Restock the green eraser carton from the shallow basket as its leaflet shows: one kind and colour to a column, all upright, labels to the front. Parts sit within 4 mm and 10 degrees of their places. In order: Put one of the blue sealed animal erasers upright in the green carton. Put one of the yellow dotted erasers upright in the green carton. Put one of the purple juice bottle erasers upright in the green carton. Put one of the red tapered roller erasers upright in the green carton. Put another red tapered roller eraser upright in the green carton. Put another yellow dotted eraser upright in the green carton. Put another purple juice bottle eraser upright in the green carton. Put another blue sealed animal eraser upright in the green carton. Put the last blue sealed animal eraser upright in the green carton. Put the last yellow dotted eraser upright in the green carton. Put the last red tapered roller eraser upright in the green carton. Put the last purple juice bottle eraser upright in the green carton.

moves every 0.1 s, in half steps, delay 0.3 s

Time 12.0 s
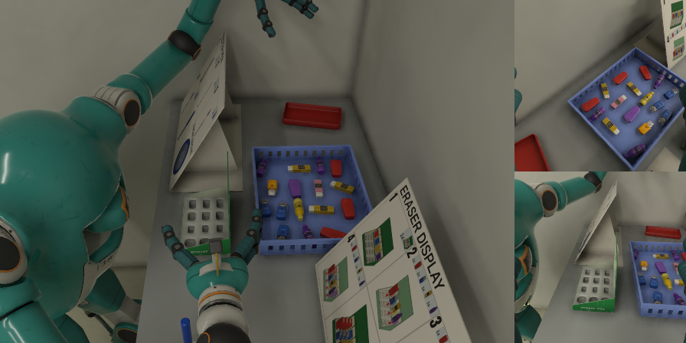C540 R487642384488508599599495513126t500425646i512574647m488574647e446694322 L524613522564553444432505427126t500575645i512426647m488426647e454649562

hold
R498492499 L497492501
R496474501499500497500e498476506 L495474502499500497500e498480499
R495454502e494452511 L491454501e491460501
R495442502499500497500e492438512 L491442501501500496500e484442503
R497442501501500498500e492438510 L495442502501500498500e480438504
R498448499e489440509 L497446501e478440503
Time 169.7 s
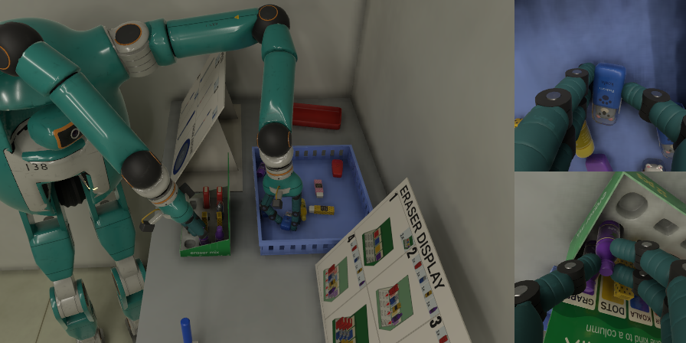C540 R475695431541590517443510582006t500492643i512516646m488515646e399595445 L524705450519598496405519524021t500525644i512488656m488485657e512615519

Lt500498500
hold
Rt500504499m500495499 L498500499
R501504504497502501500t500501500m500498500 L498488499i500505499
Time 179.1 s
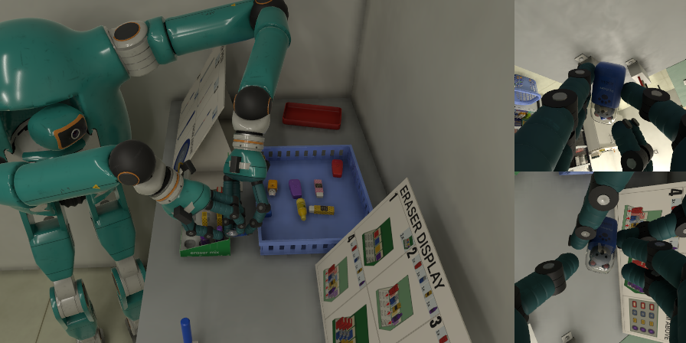C540 R491665403561578513579439495034t500474645i512525646m488525646e385640409 L495668411489578439582472450021t500525644i512488656m488485657e511609519

Rt500501500i500499500m500499500
Rt500504499i500497499m500497499
Rt500503502i500501501m500497501
Rt500506500m500493498
Rt500507499m500493498
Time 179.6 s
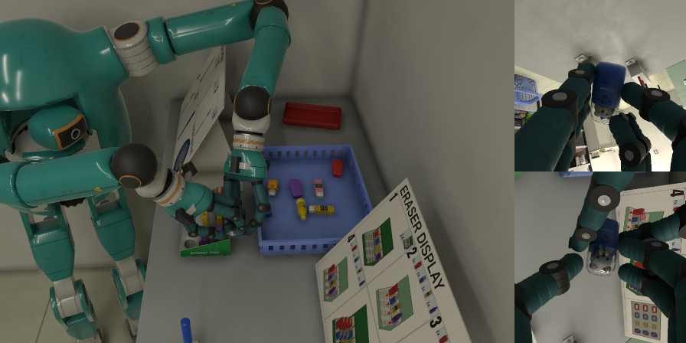C540 R491666403561578515579439494027t500478645i512522646m488522646e385640410 L495668411489578439582472450021t500525644i512488656m488485657e511609519

Rt500509498i500501500m500493498
Rt500509498m500493498
Rt500508497
Rm500492497
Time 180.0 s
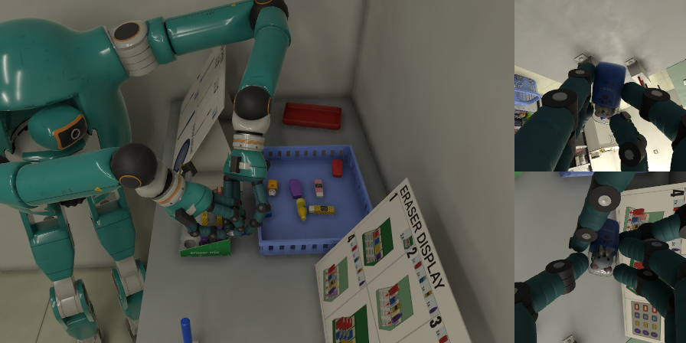C540 R491666403561578515579439494021t500482645i512523647m488518645e385640410 L495668411489578439582472450021t500525644i512489656m488485657e511609519

hold
hold
hold
hold
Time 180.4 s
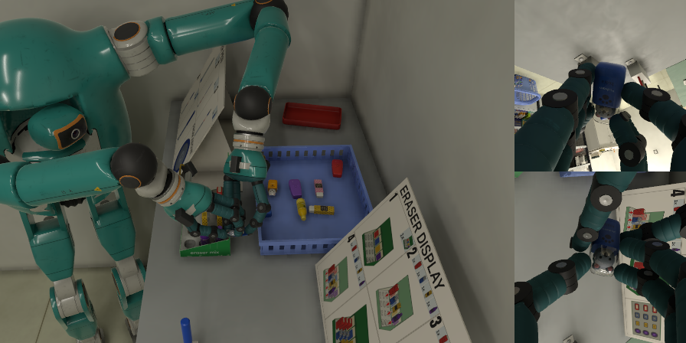C540 R491666403561578515579439494020t500484645i512524647m488519646e385640410 L496668411489578439582472450022t500525644i512489656m488485657e511609519

hold
R502498501
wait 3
Lt500504499
hold
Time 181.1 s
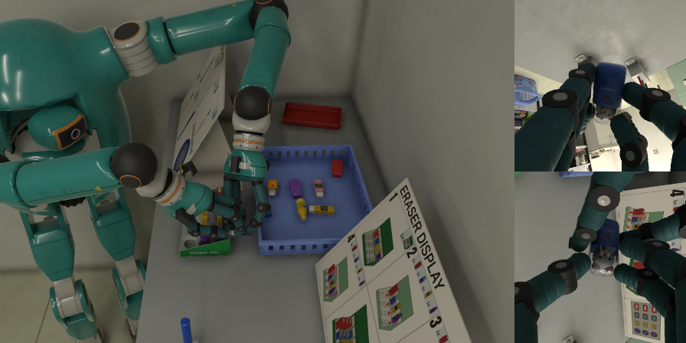C540 R491666403561578515579440494020t500484645i512524647m488519645e386639410 L496668411489578439582472450022t500526644i512489656m488485657e511609519

Li500503499
Li500501500
Lt500500499
Li500498500
hold
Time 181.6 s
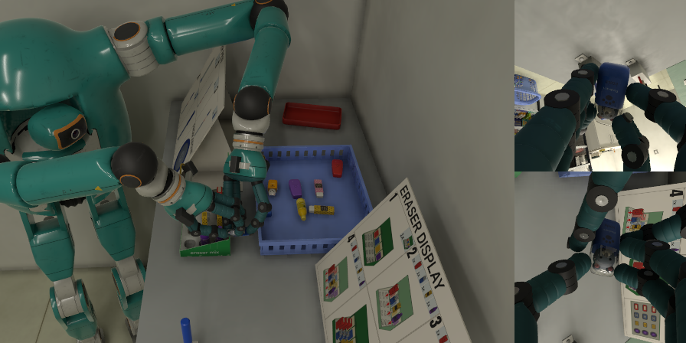C540 R491665403561578515579439494020t500484645i512524647m488519645e386639410 L495668411489578439582472450024t500530644i512492656m488485657e511609519

hold
hold
Lt500510501i500499500m500499500
Lt500511502m500499500
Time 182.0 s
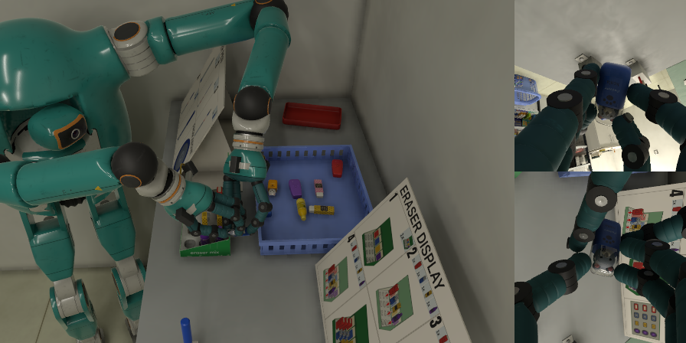C540 R491665403561578515579439494020t500484645i512524647m488519645e386639410 L495668411489578439582472450025t500530643i512493655m488485657e511609519

Lt500511501m500499500
Lt500503500m500499500
Lt500499500i500497501
Lt500497500
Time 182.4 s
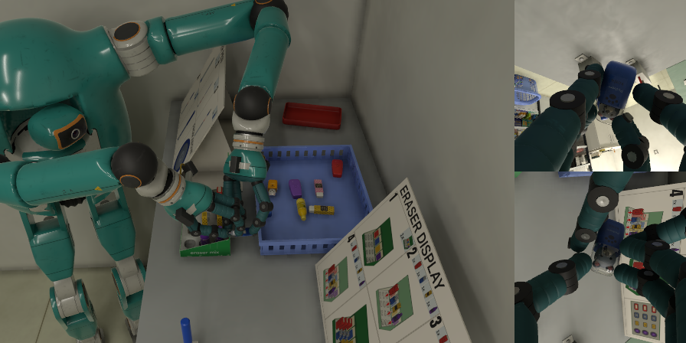C540 R491665403561578515579439494019t500485645i512524647m488519645e386639410 L495668411489578439582472450030t500538644i512495655m488486657e511609519

hold
hold
hold
L499496508
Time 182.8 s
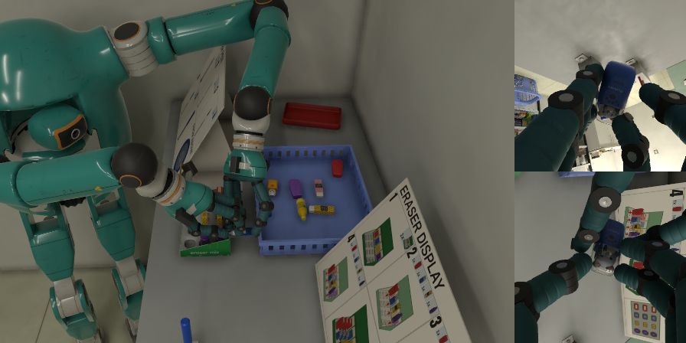C540 R491665403561578515579439494019t500485645i512524647m488519645e386639410 L495668411489578439582472450032t500541644i512495655m488488656e511609519

R497498501500498500500 L501492522
R487492506494492498500 L508492545506492506500t500499500
R476490515487486495500 L517496567514482513500
R466496533473472491500 L530512586526466524500
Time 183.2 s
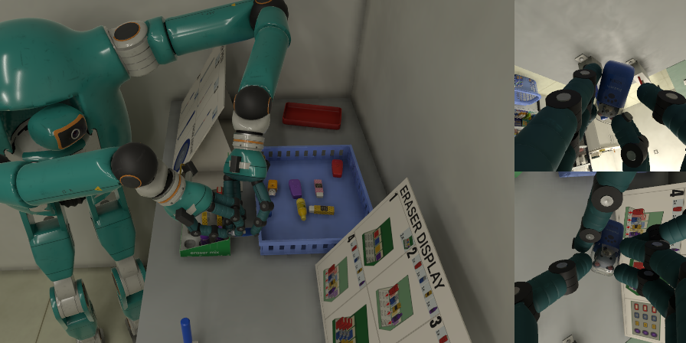C540 R491666403561578515579439494019t500485645i512524647m488519645e386639410 L495668411489578439582472450031t500539644i512493655m488488656e511608520

R457506551461456485500 L542530601537450534500
R454516560453448484500 L544542612547438537500
R453524564448446484500 L541546615550432534500
R454528567446444484500 L539550615552428528500
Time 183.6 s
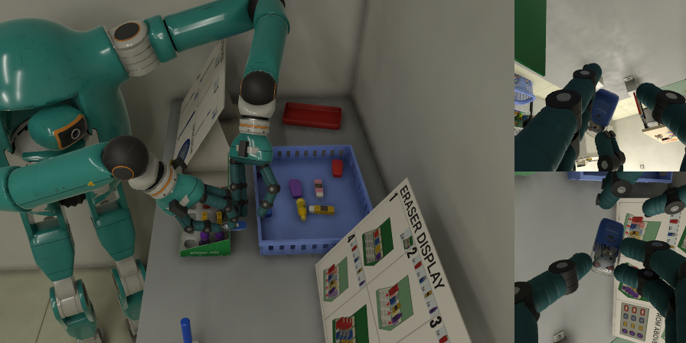C540 R487664407562577513577437510019t500485645i512524647m488519645e381643406 L499668425490583446590485460030t500538644i512493655m488488656e509607530

R455530565446444484500 L536554612549428523500
R458532566446446486500 L530556591542438514500
R462534567445448488500 L525556568533454509500
R466534569443448487500 L514544539520474505500
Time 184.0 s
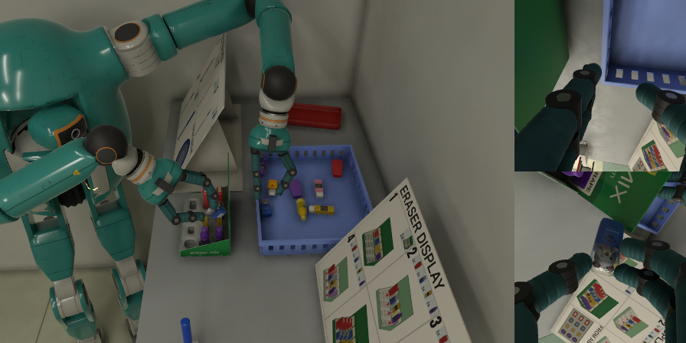C540 R477669421567574510555443561019t500485645i512524647m488519645e370653400 L509678450488595473598515509030t500538644i512493655m488488656e506606538

R470534570443448487500 L506530515508490501500
R477530574443448489500 L501514503
R485528575443452489500
R497536564452462486500 L500500500
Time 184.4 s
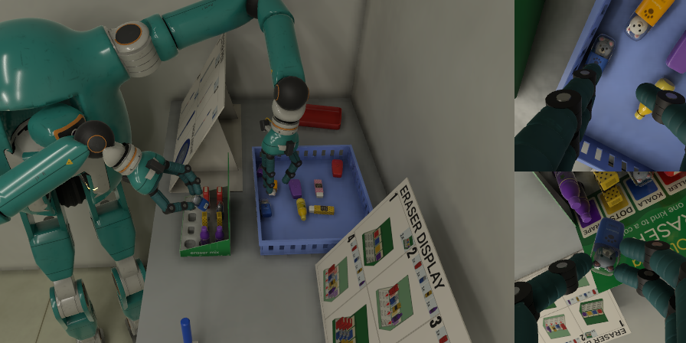C540 R469676436571570506518474595019t500485645i512524647m488519645e365655398 L514689466486599491587516547030t500538644i512493655m488488656e506607539

R507544547467472485500
R514550526483484488500
R516550508493496489500
R512538502
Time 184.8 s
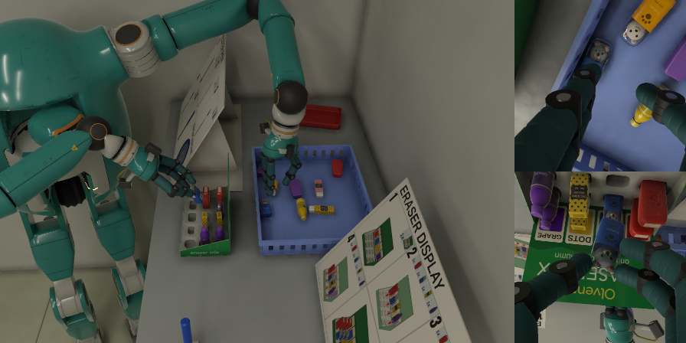C540 R466683451576565503483515597019t500485645i512524647m488519645e368653399 L514691466487599492587515548030t500538644i512493655m488488656e507608539

R506520500501500498500
R502508501
hold
hold
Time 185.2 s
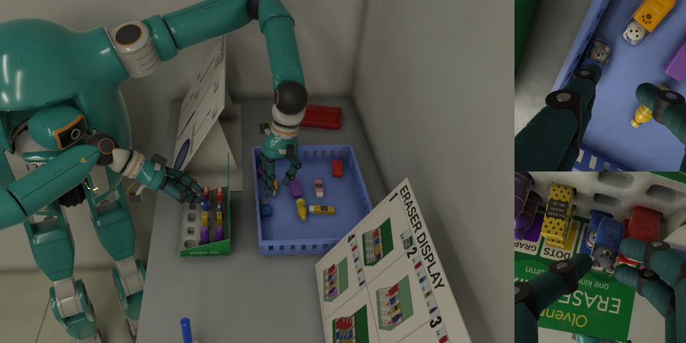C540 R469693454580560503478525594019t500485645i512524647m488519645e368660402 L514691466487599492587515548030t500538644i512493655m488488656e507608539

hold
L499508497502500501500
L498516495503498503500
L496528492505498504500
L496536492506500502500
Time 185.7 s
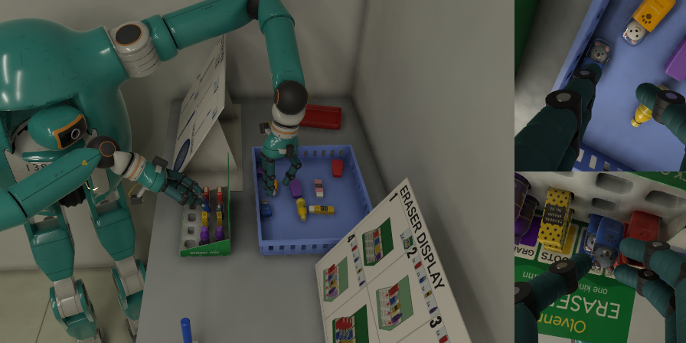C540 R469694454580560503478524594019t500485645i512524647m488519645e368661402 L514691466487599492587515547030t500538644i512493655m488488656e507608539

L498536495504500501500
L499532497
L500524500
L500514500
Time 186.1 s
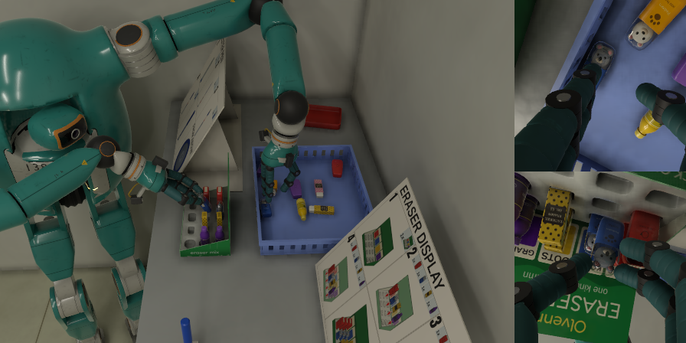C540 R469694454580560503478524595019t500485645i512524647m488519645e368661402 L514696465485599495586516549030t500538644i512493655m488488656e509610535

L506506494500496500500
L511506485500494500500e505498480
L515506480500494500500m500498500e505500480
L515506480501494498500
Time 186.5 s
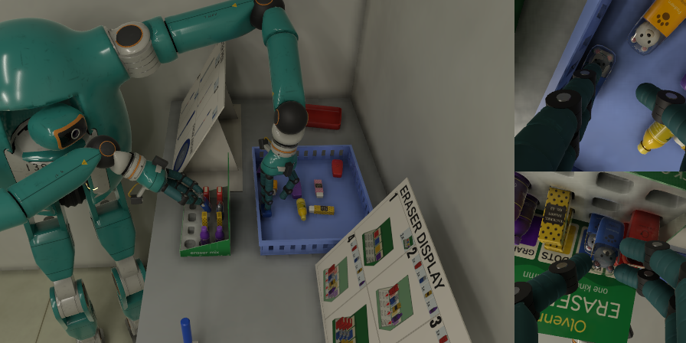C540 R469693454580560503478524594019t500485645i512524647m488519645e368661402 L513701464484599496586516549030t500538644i512493655m488488656e509611533

L515506482503494499500
L515506482500494500500m500497501
L515506482500494500500m500495501
L515506482501492498500m500498500
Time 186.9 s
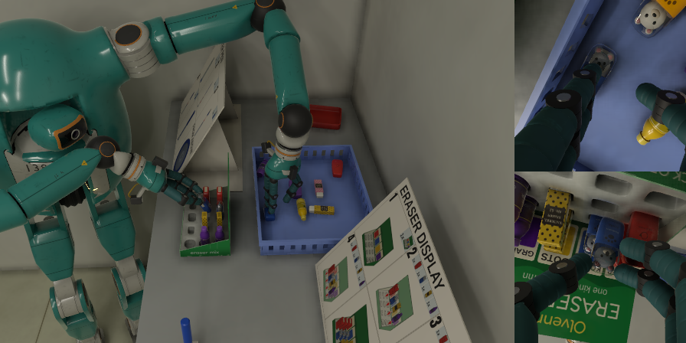C540 R469694454580560503478524595019t500485645i512524647m488519645e368661402 L516701461484599495584516552030t500538644i512493655m488488656e510612529

L515508482503492499500
L515508480502494501500m500503500
L515508480502494501500i500499500
L515508482501494498500m500504500
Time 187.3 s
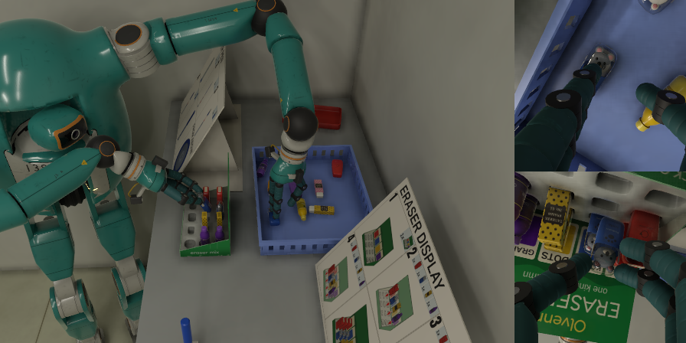C540 R469693454580560503478524595019t500485645i512524647m488519645e368661402 L519701457485599494581516556031t500538644i512493655m488486657e511613526

L515508482501494498500i500498500
L515506482501494498500i500495501
L515506482503492499500
L515506482503492499500
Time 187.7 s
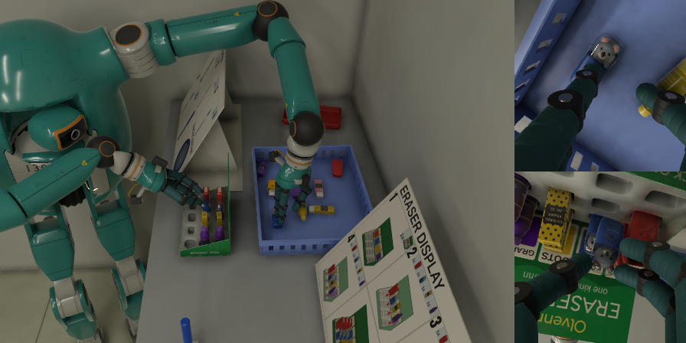C540 R469694454580560503478524595019t500485645i512524647m488519645e368661402 L522701452484599493578517560031t500538644i512495655m488486657e512614522

L517506482500494500500
L514506484500494500500i500497501
L510506491i500498500m500498500
Li500498500m500498500
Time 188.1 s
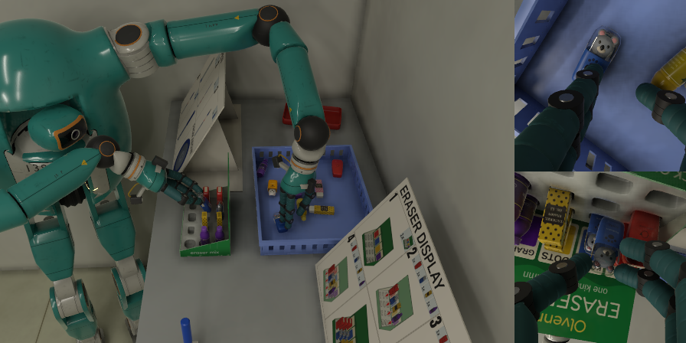C540 R469693454580560503478524595019t500485645i512524647m488519645e368661402 L524701448485599493575516564029t500538644i512494655m488490656e512615518

L500498500
L500486500
L501464498501504498500
L501450498499510497500
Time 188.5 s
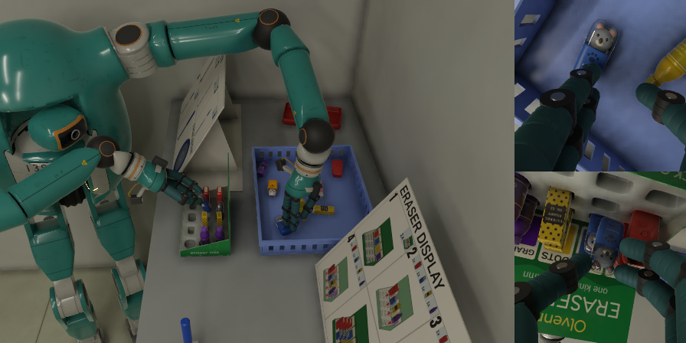C540 R469693454580560503478524595019t500485645i512524647m488519645e368661402 L526701446485599492574516566028t500538644i512492655m488493655e513616516

R500500500 L498456499498528495500
L498472499496548492500
L499488496495566490500
L501498496495580490500e498496493
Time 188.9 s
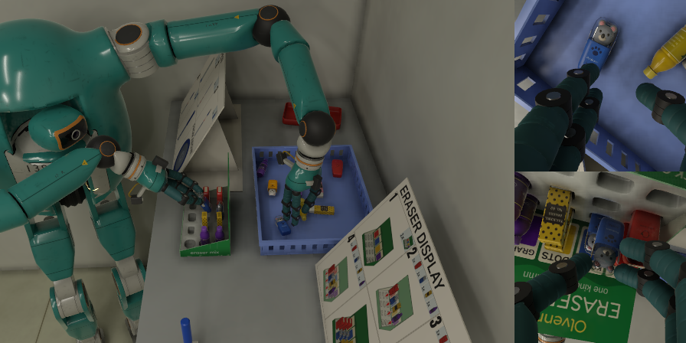C540 R469693454580560503478524594019t500485645i512524647m488519645e368661402 L526695446486599493576515563028t500538644i512491655m488495655e512614517

L499502497495586490500
L499500496496586488500
L499508497498586489500
L499502496497586490500
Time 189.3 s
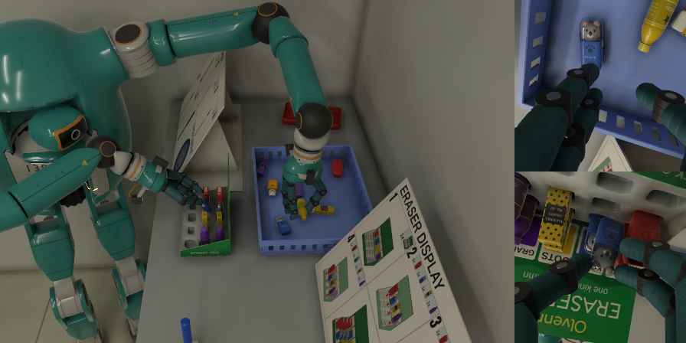C540 R469694454580560503478524595019t500485645i512524647m488519645e368661402 L526691445490599495597511521028t500538644i512491655m488495655e512613517

L499500497499586491500
L499502497501586490500
L499502496501586490500e500498494
L499502496503586491500
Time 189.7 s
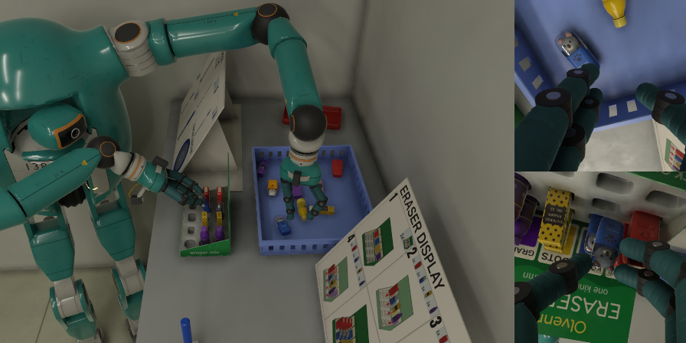C540 R469694454580560503478524595019t500485645i512524647m488519645e368660402 L526691445495600497591503458028t500538644i512491655m488495655e512613517

L499500496505586491500
L499500497506586494500
L499502497506586494500
L499502497508586494500
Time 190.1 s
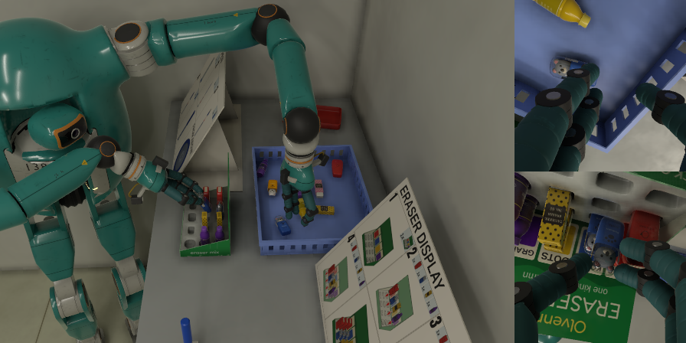C540 R469694454580560503478524595019t500485645i512524647m488519645e368661402 L526692444501600499547498412028t500538644i512491655m488495655e512613515

L499502496508586494500e499496489
L499500496510586495500
L499500496513586494500
L499502497512586496500
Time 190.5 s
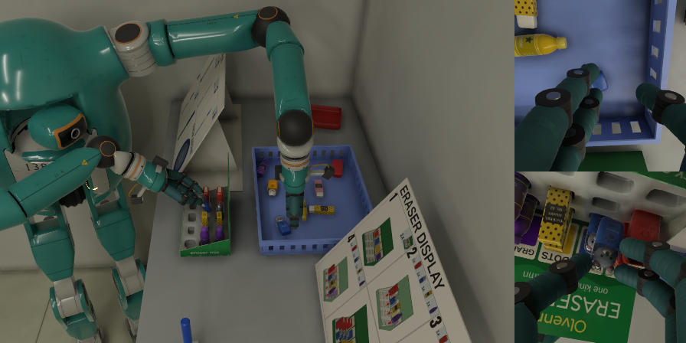C540 R469693454580560503478524595019t500485645i512524647m488519645e368660402 L526692443506600501492501400028t500538644i512491655m488495655e512614514

L499502497512582496500
L499500497514576496500
L499500497511558498500
L501502498507536498500
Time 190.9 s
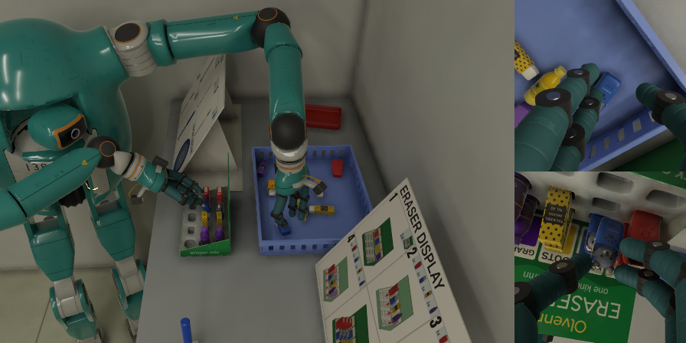C540 R469694454580560503478524595019t500485645i512524647m488519645e368661402 L526692442512599504428511431028t500538644i512491655m488495655e512614512

L501502498503518499500
hold
hold
hold
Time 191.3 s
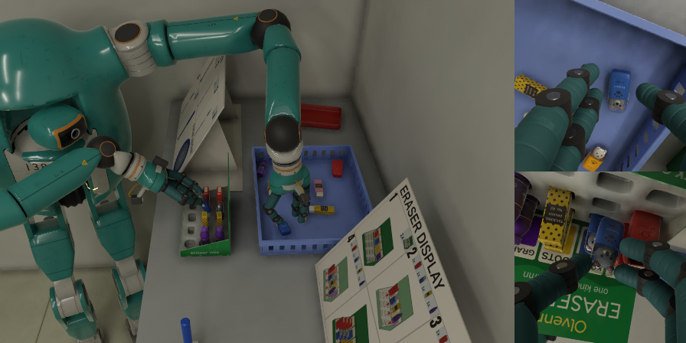C540 R469694454580560503478524595019t500485645i512524647m488519645e368660402 L526692442517598505406518469028t500538644i512491655m488495655e512614511

R499502497496498501500
R496502492491498501500
R494502492489498502500
R496502492489498502500
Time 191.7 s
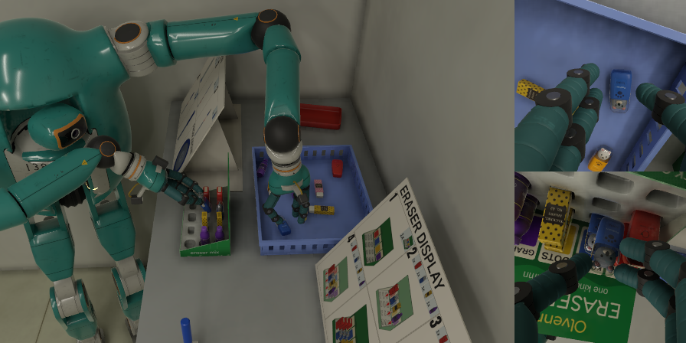C540 R469694454580560503478525594019t500485645i512524647m488519645e368660402 L526692442517598505406518472028t500538644i512491655m488495655e512614511

R498502495493498502500
hold
R500500500
hold
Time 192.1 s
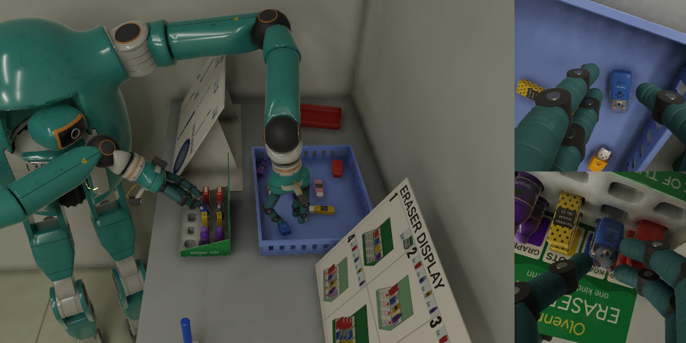C540 R469694453579561500476532592019t500485645i512524647m488519645e368658402 L526692442517598505406518472028t500538644i512491655m488495655e512614511

L499500502
R500504500499500502500 L498502506499502502500
R499510502 L496504511499504504500
R499512502 L493512521498506506500
R498508499 L494522525496508505500
R496506499 L495532520497506503500
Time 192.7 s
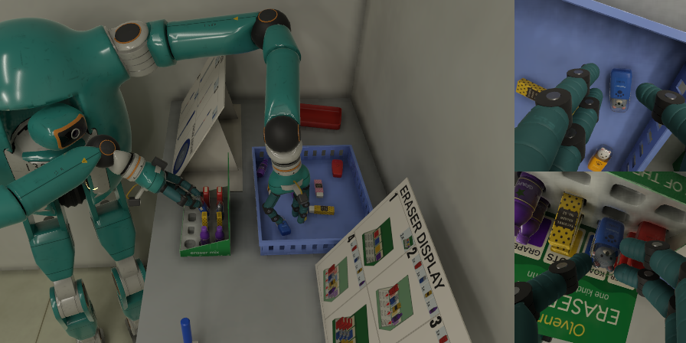C540 R468694452579562500475532592019t500485645i512524647m488519645e369658401 L526692442517598504405517472028t500538644i512491655m488495655e512614512

L498538512
R498502499499500504500 L499538504e501506490
R500502500499500508500 L500532500
R508500501500500519500 L502522501
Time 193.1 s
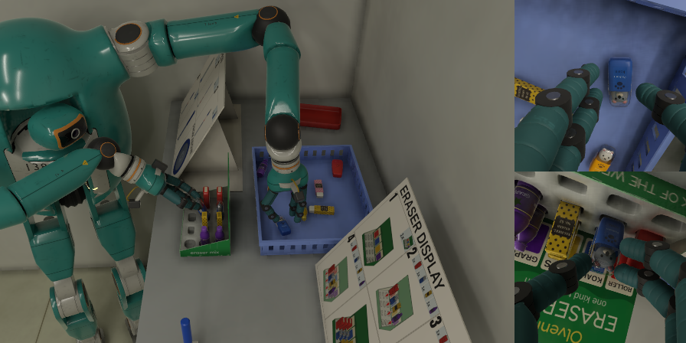C540 R468696452578562499475532591019t500485645i512524647m488519645e368659402 L525697447514599502404514476028t500538644i512491655m488495655e512615516

R515498501499500529500 L502518501
R518498502497500527500 L503512499
R515504501499500521500 L500508500
R509506499
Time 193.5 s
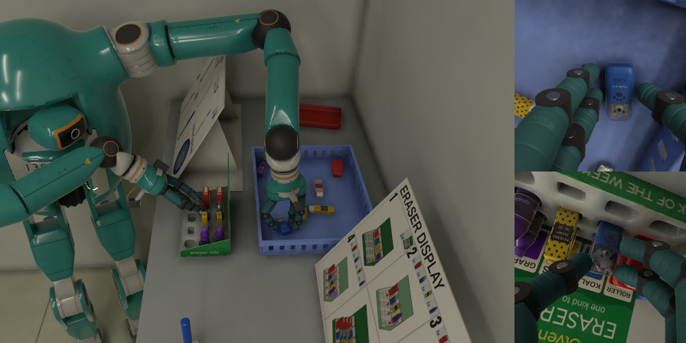C540 R468697452574568499473530591019t500485645i512524647m488519645e371655402 L525704447513599502404513477028t500538644i512491655m488495655e512616515

R504508499
hold
hold
hold
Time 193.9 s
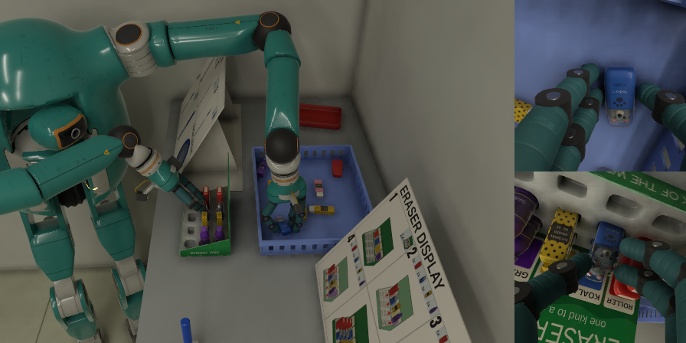C540 R471697452563578499469526591019t500485645i512524647m488519645e378648405 L525705447514599502404514476028t500538644i512491655m488495655e513617514

Lt500495500
Lt500493500
Lt500492500
Lt500493500
Lt500491499m500495501
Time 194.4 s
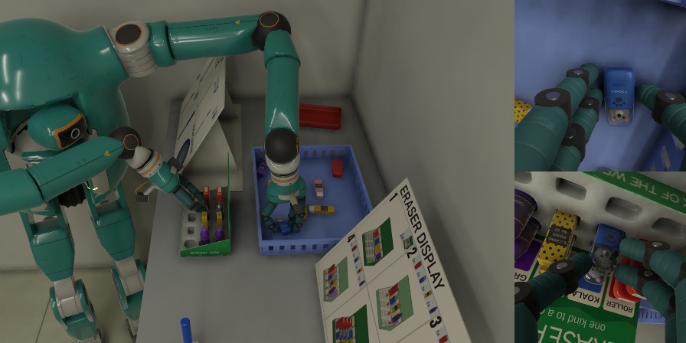C540 R471698453563578499469526591019t500485645i512524647m488519645e378649405 L525705447514599502404514476027t500537644i512491656m488495655e513617514

Lt500491499
Lt500491498m500497501
Lt500491498
Lt500491498
